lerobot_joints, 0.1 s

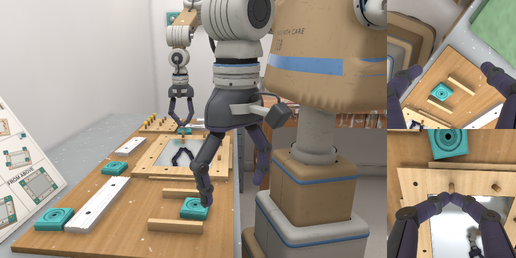R joints 105 36 -125 110 -61 2 -2, 361 -279 87, -1 0 -100, -95 30 0, 0, tips 0 -9 146, 0 5 146. L joints 117 51 -120 114 -74 11 -6, 357 349 171, 0 0 -100, 91 41 0, 80, tips 0 48 146, 0 -48 146. Torso joints 532. Base. Camera 465 691 374, -14 -94 -30, -99 16 -3
{"right_j1.pos": 104.8, "right_j2.pos": 35.8, "right_j3.pos": -125.2, "right_j4.pos": 109.8, "right_j5.pos": -61.2, "right_j6.pos": 2.0, "right_j7.pos": -1.7, "right_grip.pos": 0, "right_thumb_x.pos": 0.0, "right_thumb_y.pos": -8.9, "right_thumb_z.pos": 145.7, "right_index_x.pos": 0.0, "right_index_y.pos": 4.7, "right_index_z.pos": 146.1, "left_j1.pos": 117.1, "left_j2.pos": 50.6, "left_j3.pos": -120.4, "left_j4.pos": 113.8, "left_j5.pos": -74.4, "left_j6.pos": 11.0, "left_j7.pos": -5.7, "left_grip.pos": 63, "left_thumb_x.pos": 0.0, "left_thumb_y.pos": 48.4, "left_thumb_z.pos": 146.1, "left_index_x.pos": 0.0, "left_index_y.pos": -48.0, "left_index_z.pos": 146.3, "t1.pos": 531.8, "forward.pos": 0.0, "left.pos": 0.0, "turn_left.pos": 0.0}

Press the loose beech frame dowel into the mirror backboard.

{"right_j1.pos": 102.0, "right_j2.pos": 35.8, "right_j3.pos": -125.0, "right_j4.pos": 108.6, "right_j5.pos": -60.2, "right_j6.pos": -0.4, "right_j7.pos": -2.8, "right_grip.pos": 0, "right_thumb_x.pos": 0.0, "right_thumb_y.pos": -6.8, "right_thumb_z.pos": 144.9, "right_index_x.pos": 0.0, "right_index_y.pos": 1.3, "right_index_z.pos": 144.4, "left_j1.pos": 117.2, "left_j2.pos": 50.6, "left_j3.pos": -120.3, "left_j4.pos": 113.8, "left_j5.pos": -74.6, "left_j6.pos": 11.2, "left_j7.pos": -5.7, "left_grip.pos": 64, "left_thumb_x.pos": 0.0, "left_thumb_y.pos": 48.7, "left_thumb_z.pos": 146.1, "left_index_x.pos": 0.0, "left_index_y.pos": -48.1, "left_index_z.pos": 146.2, "t1.pos": 530.7, "forward.pos": 0.0, "left.pos": 0.0, "turn_left.pos": 0.0}
